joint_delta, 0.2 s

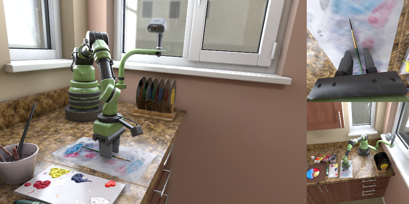R joints -1 70 72 -12 44 -51, 394 5 18, 0 0 -100, 65 -76 0, 28. Camera 934 -152 332, -84 47 -26, 47 88 6

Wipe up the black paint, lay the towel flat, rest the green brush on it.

R492442543495518503500
